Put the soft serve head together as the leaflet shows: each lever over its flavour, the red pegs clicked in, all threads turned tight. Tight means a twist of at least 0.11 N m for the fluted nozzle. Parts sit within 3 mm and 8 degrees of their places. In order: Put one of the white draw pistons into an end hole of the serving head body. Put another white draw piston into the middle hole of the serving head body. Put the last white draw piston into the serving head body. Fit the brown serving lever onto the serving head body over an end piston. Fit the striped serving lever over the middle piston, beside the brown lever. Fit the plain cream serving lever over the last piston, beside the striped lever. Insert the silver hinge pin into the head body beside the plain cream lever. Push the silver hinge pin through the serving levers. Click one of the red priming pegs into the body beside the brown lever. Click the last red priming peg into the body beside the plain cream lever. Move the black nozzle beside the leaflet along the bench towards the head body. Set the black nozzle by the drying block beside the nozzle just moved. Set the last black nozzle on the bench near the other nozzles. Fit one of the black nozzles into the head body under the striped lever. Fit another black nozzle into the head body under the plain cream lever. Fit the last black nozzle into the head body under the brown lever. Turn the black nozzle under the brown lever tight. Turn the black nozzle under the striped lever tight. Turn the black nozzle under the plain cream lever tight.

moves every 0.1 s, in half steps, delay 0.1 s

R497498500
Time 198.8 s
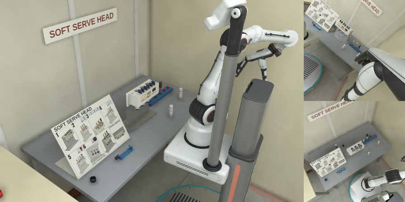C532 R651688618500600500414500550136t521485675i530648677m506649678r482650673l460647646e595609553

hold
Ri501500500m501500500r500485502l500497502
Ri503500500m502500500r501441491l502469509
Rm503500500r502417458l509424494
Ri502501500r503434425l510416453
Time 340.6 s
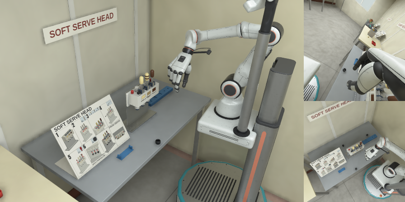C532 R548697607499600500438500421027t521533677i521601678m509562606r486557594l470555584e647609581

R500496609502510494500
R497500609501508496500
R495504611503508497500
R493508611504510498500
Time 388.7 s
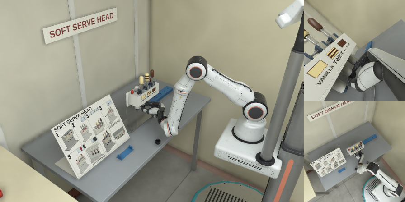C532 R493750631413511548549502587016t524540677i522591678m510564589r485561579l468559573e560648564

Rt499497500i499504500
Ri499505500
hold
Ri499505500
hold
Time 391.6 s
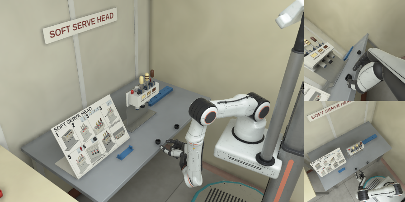C532 R526775566420509559559500581021t522537677i521597678m509561605r486558594l470556585e560672503

hold
R487502515499498499500t499497500i500502500
R475506528t499496500i500503500
R468508533499500499500
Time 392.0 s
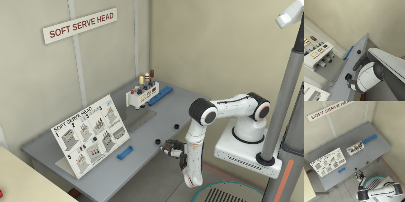C532 R525776567419510558559500581022t522536677i521598678m509562605r486558594l470556585e559672504

R469506529
R473504524
R478504518
R488502511
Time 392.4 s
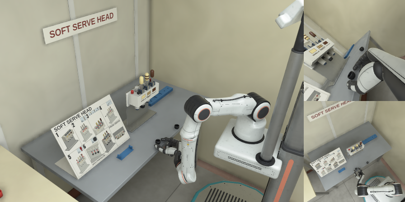C532 R518777573419511558559500581027t521533677i521600678m509562605r486558594l470556585e555673511

hold
hold
Rt500504500i500497500
R501498501t500510500i500491500
Rt500513500i500488500
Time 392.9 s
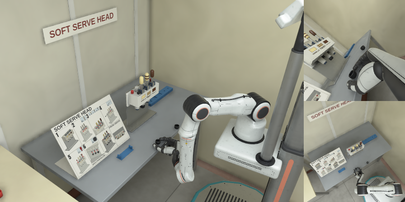C532 R516778575419511558559500581026t521534677i521599678m509562605r486558594l470556585e554673513

Rt500502500i500498500
Rt501506498i501493498m500500498r500500498l501500498
Rt501513496i502486496m500500495r500500496l501500496
Rt502518495i503482495r500500496
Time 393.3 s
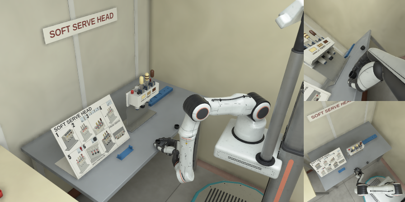C532 R516778575419511558559500581014t521542677i522592678m509562605r486558593l470556584e554673513

Ri502484495m500500495r500500496l501501496
Rt502518495i502484495m500500496r500500496l501501496
Rm500500496r500500496
Rm500500496r500501496l500501497
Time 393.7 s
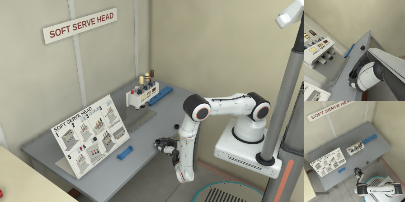C532 R516778575419511558559500581012t521543676i522590677m509562598r486557588l470557579e554673513

R501494501m500500496r500501496l500501497
R500470503m500500496r499501496l500501497
R495442506500504500500m500501496r499501497l500501497
R480422520500516500500
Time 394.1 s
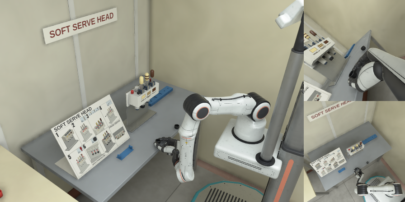C532 R516775575419511558558500581012t521543676i522590677m510562593r486558582l470558575e555671513

R465418533500528500500m499502498r500502498l500501498
R449430548500536500500
R440446559501538501500
R432468568501538501500
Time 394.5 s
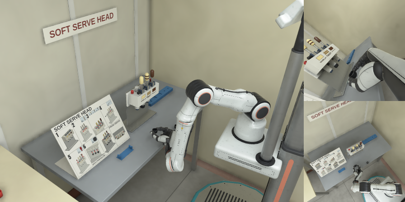C532 R510759582431513571572500570013t521543676i522590677m509564589r486560580l469559572e557657521

R427482574501536501500
R425494578501534501500
R430498579501532501500
R438500582501524501500
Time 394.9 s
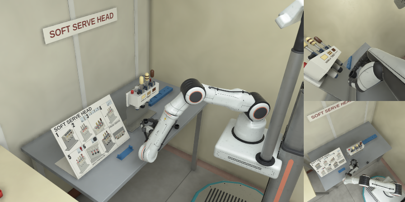C532 R495755598453512588588499547013t521543676i522590677m509564589r486560580l469559572e551665534

R448498582501514501500
R465498573501506501500
R480498552
R492498527
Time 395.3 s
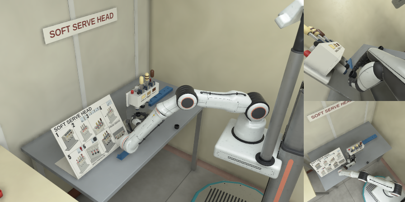C532 R484755615467512594594499533013t521543676i522590677m509564589r486560580l469559572e547680545

R499498507
hold
hold
hold
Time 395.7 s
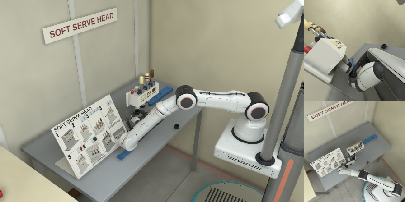C532 R482755619466511593594499534013t521543676i522590677m509564589r486560580l469559572e547680547

hold
R504490501497500500500
R504484501
R503480503497500500500
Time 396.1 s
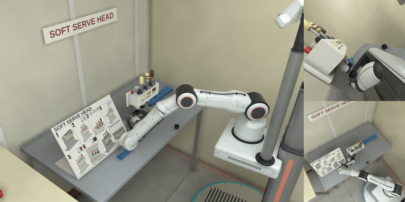C532 R483754619466512593594500535013t521543676i522590677m509564589r486560580l469559572e547679547

R504484504497500500500
R503484503
R504486501
hold
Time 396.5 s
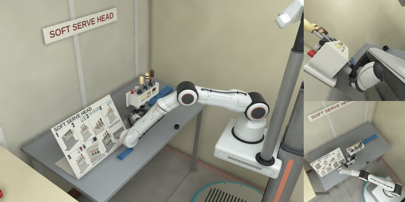C532 R483751619465514593594500535013t521543676i522590677m509564589r486560580l469559572e548675547

hold
hold
R503494500
R503490500501500501500
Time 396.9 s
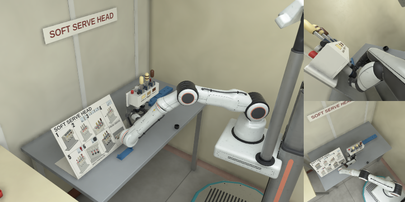C532 R483750619466514593594500535013t521543676i522590677m509564589r486560580l469559572e548674547

R504488501501492501500
R507492504500484500500
R509492505500474500500
R509494505500468500500
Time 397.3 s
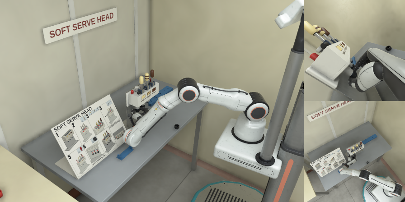C532 R483749619458513590591500543013t521543676i522589677m509564589r486560580l469559572e549670547

R510494506500464500500
R510494506500466500500
R507498504500478500500
R504500501
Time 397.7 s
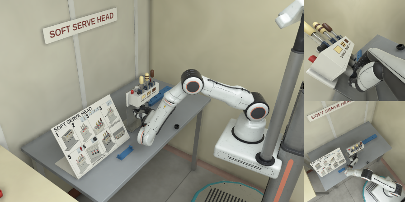C532 R483749619437512576577500564013t521543676i522589677m509564589r486560580l469559572e552659548

R503502500499500499500
R503506500
hold
hold
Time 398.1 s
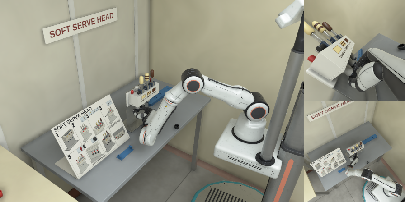C532 R483749619436513576576500565013t522543676i522589677m509564589r486560580l469559572e553658548

hold
Rt500509498i501492498
Rt499500500i500499500
Rt500499500i500501500
Rt500499500i500501500
Rt500498500i500502500
Rt500497500i500502500
Rt500497500i500503500
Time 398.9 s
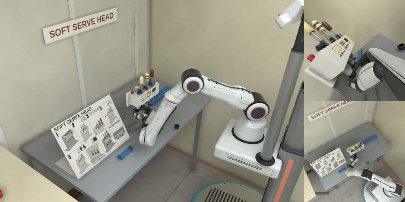C532 R483750619436513576576500565017t523540677i522592678m509564589r486560580l469559572e553658548

Rm500500503r500499502l500499502
Rt499498500i499502500m500498509r500496505l501496504
Rm500496508r500498508l501497507
Ri499501500m500500504r500499506l501499504
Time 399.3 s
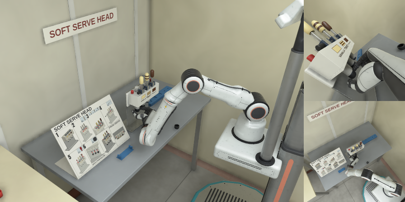C532 R484750619436513576576500565021t522537677i522595678m509563593r486558582l469557574e553658548

Rm500500503l501500503
Rm500500503r500500503l501500502
Rm500499505r500500503l500500502
Rm500500503r500500503l500500502
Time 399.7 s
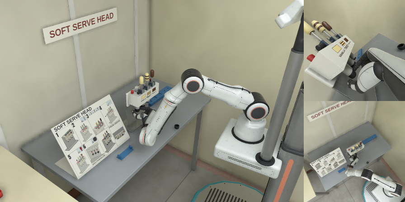C532 R483750619436513576576500565021t522536677i522596678m509561599r486557589l470556580e553658548

Rm500501503l500500502
hold
R503498503
Ri499501501
R504498501
hold
Ri500503500
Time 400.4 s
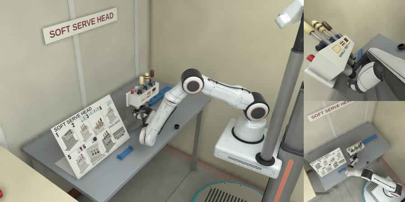C532 R484750619436513576576500565021t522536677i521595678m509562603r486557592l469556582e553658548

R507498498
R521494479
R541490459i499503500
R565492451i499500500m500500501r500500501l501500501
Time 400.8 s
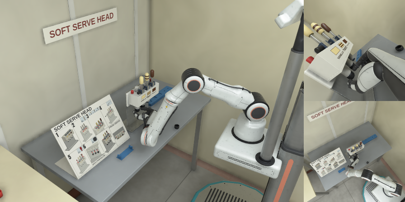C532 R487749616436513575576500565022t522536677i522597678m509562603r486557592l469556582e553657547

R587496456i500499500l501500502
R599502470501502501500m500500501r500500502
R604508482m500500501
R606512489
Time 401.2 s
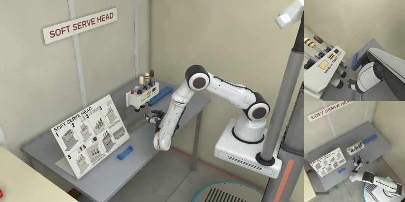C532 R505749608436513575576500565022t522536677i522597678m509562604r486557593l470556584e557650541

R607514493503502503500
R604524494
R602536494501504501500
R594546493
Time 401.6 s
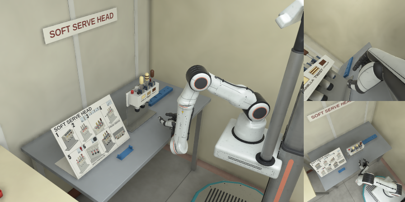C532 R528754606436512576576500565022t522536677i522597678m509562605r486557594l470556584e558649538

R589558493
R580566494501502501500
R571570496
R555562498
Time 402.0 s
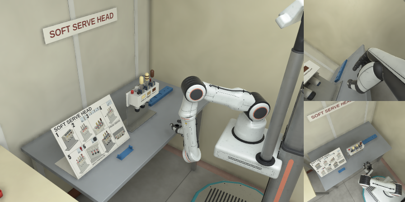C532 R546767605437510577577500564022t522536677i522597678m509562605r486557594l470556584e552661534

R538544499499502499500
R520524499
hold
R501500501
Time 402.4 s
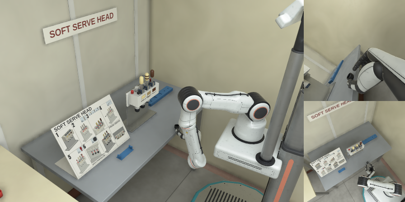C532 R553775605437510577577500563022t522536677i522597678m509562605r486557594l470556584e549673531

hold
hold
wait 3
R500500500
hold
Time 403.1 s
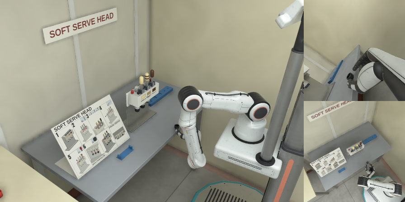C532 R553775605437511577578500563022t522536677i522597678m509562605r486557594l470556584e549673531

R501500501
hold
R498502511t500496500i500503500
R492508527
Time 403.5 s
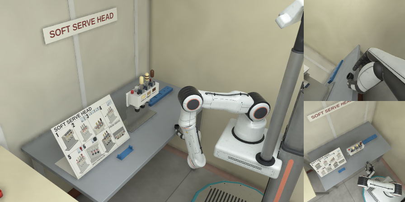C532 R552775605437511577578500563022t522536677i522597678m509562605r486557594l470556584e549673531

R485512538
R482508535
R484504524
R494500510
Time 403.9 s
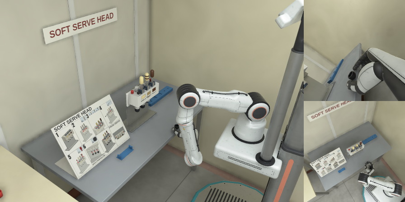C532 R549778612437510577578500563027t521532677i522600678m509562605r486557594l470556584e548675540

hold
hold
hold
Rt500506500i500494500
Rt500512500i500488500
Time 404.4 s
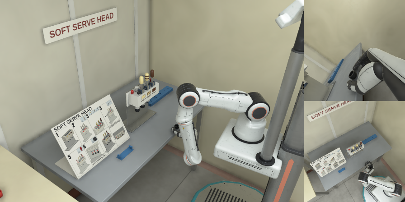C532 R548778613437511577578500563027t521533677i522600678m509562605r486557594l470556584e548674541

Rt500512500i500487500
Rt500503499i500496499
Rt500508498i501492497m500500498r500500497l500500498
Rt501515496i502486495m500499495r500500496l500500496
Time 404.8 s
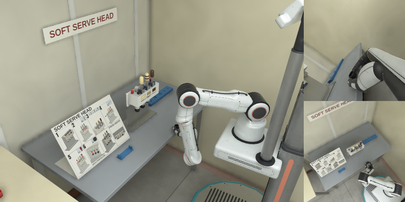C532 R548778613437511577578500563014t521541677i522590678m509562605r486557594l470556584e548674541

Rt501519495i502483495m500500495r500500496l501500496
Rm500500495r500500496l501501496
Rt502519495i503483495m500500496r500500496l501501497
Rm500500496r500500496l500501497
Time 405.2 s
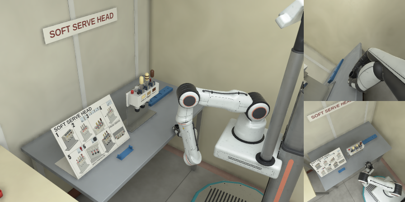C532 R548778613437511577578500563012t521542676i522589678m509562599r486557588l470556579e548674541

Rm500500496r499501496l500501497
Rm500500496r499501496l500501497
Rm500500496r500501496l500501497
R500484503m500501496r500501497l500501497
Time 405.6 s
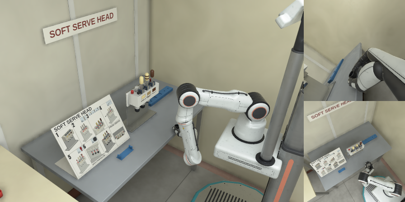C532 R548778613437511577578500563012t521542676i522589678m510562593r486558583l470558575e548674541

R499454504500498500500
R488430513500488500500i502483495m500502498r499502498l500501499
R475416528500476500500
R460420542501468501500
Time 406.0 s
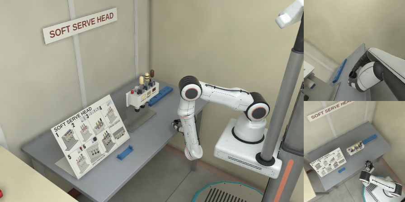C532 R546767614433511573573500568013t521542676i522589678m510564590r486559580l469559572e550665543

R449438551501464501500
R439458560501464501500
R430474567501462501500
R423488568500462500500
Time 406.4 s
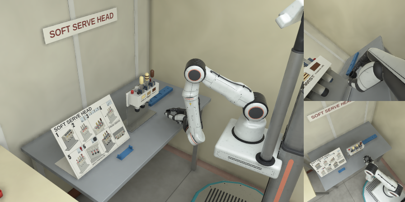C532 R532755625416511553553500585013t521542676i522589678m510564589r486560580l469560572e558651563

R419494570500464500500
R418496566500468500500
R417500557501474499500
R422500543500482497500
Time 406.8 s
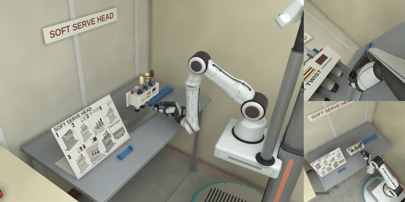C532 R513754638405509531531500595013t521542676i522589678m510564589r486560580l469560572e566650583

R435498525
R460498512
R482498503
hold
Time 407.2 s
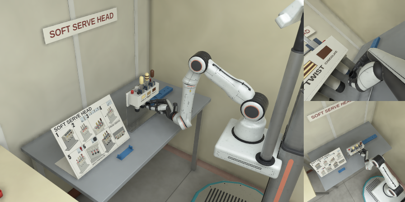C532 R501754643404510525526500597013t521542676i522589678m510564589r486560580l469560572e568651587

hold
hold
R500490500499500499500
R501482499
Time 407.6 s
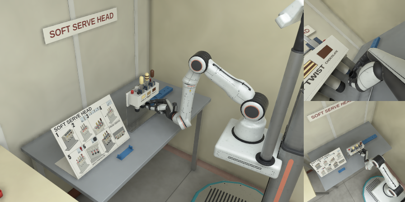C532 R501754643404511526526500597013t521542676i522589678m510564589r486560580l469560572e568651586

R501478499499500499500
R501482499
R500488500
hold
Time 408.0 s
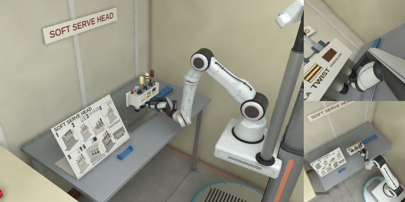C532 R501750642404512525526501597013t521542676i522589678m510564589r486560580l469560572e570646585

hold
R503498500
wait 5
R503494497
R503490497
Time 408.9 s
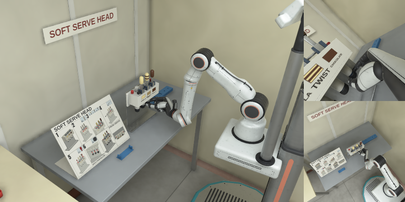C532 R501750643404512525526501597013t521542676i522589678m510564589r486560580l469560572e570646585

R501488501500492500500
R502492504500484500500
R503494508500474500500
R503494508500466500500
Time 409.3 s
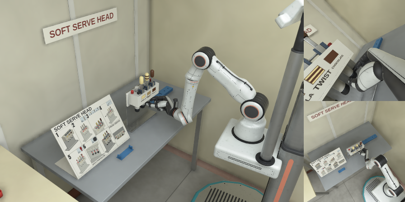C532 R500749642403512520521501598013t521543676i522589678m510564589r486560580l469560572e572644587

R504494511501462501500
R502494510501464501500
R503496505500476500500
R503500503
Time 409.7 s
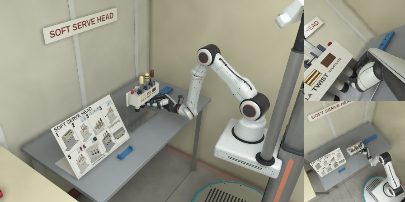C532 R500749643401511495496501600013t521543676i522589678m510564589r486560580l469560572e581645599

R503502500
R503506500
hold
hold
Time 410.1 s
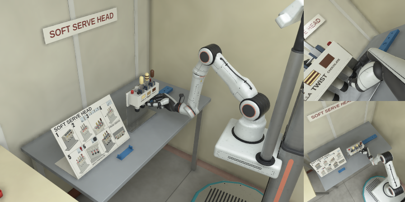C532 R501749643401512491491501600013t522542677i522589678m510564589r486560580l469560572e582646601

hold
Rt500510498i501492498
Rt499500500i500499500
Rt500499500i500501500
Rt500499500i500502500
Rt500499500i500502500
Rt500498500i500503500
Rt499496499i499505500m500497504r500500504l501497503
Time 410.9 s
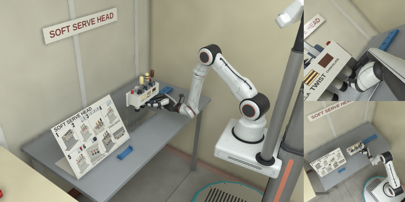C532 R501750643401512491491501600017t523540677i522591678m510564589r486560580l469560572e582646601

R501498499m500499505r500498505l500498504
Rt499498500m499499508r501496506l501498508
Rm499497507r500498508l501499505
Rm499499509
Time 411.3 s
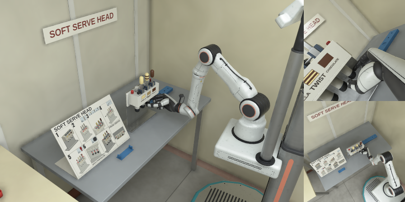C532 R501750643401512491492501600022t522536676i521597678m509562595r486557585l469557577e582646601

Rm500501507r500501505l500500502
Rm500502505r500500503l500500502
Rl500500502
Rr500500501l501500502
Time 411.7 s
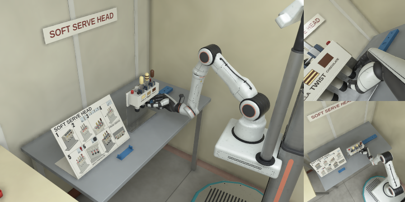C532 R501750643401512491492501600022t522536677i521597678m509561604r486557592l469556582e582646601

R517496499
R546492503l501499502
R565490505
R564492503
